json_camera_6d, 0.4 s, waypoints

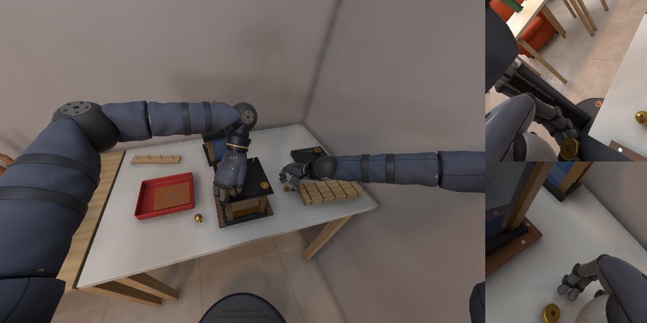R 189 96 682, 0 71 71, -45 -63 63, 37, tips 15 21 124, 24 73 126, 6 73 125, -10 40 66, -22 39 60. L -47 92 489, 0 71 71, 33 -67 67, 19, tips 14 -29 124, 24 -63 126, 6 -63 125, -10 -43 57, -22 -41 52. Base. Head 0 45. Camera 590, 0 -71 -70
{"right": {"position": [0.189, 0.096, 0.682], "rotation": [-0.892, 0.320, -0.320, -0.453, -0.629, 0.632], "gripper": 0.037, "thumb": [0.015, 0.021, 0.124], "index": [0.024, 0.073, 0.126], "middle": [0.006, 0.073, 0.125], "ring": [-0.010, 0.040, 0.066], "little": [-0.022, 0.039, 0.060]}, "left": {"position": [-0.047, 0.092, 0.489], "rotation": [-0.945, -0.232, 0.233, 0.328, -0.668, 0.667], "gripper": 0.019, "thumb": [0.014, -0.029, 0.124], "index": [0.024, -0.063, 0.126], "middle": [0.006, -0.063, 0.125], "ring": [-0.010, -0.043, 0.057], "little": [-0.022, -0.041, 0.052]}, "base": [0.000, 0.000, 0.000], "head": [0.001, 0.782]}

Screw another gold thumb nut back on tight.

{"right": {"position": [0.189, 0.096, 0.682], "rotation": [-0.892, 0.321, -0.320, -0.453, -0.629, 0.632], "gripper": 0.037, "thumb": [0.015, 0.021, 0.124], "index": [0.024, 0.073, 0.126], "middle": [0.006, 0.073, 0.125], "ring": [-0.010, 0.040, 0.065], "little": [-0.022, 0.039, 0.060]}, "left": {"position": [-0.048, 0.092, 0.490], "rotation": [-0.860, -0.361, 0.360, 0.510, -0.609, 0.608], "gripper": 0.024, "thumb": [0.015, -0.026, 0.124], "index": [0.024, -0.066, 0.126], "middle": [0.006, -0.066, 0.125], "ring": [-0.010, -0.042, 0.058], "little": [-0.021, -0.041, 0.053]}, "base": [0.000, 0.000, 0.000], "head": [0.002, 0.783]}
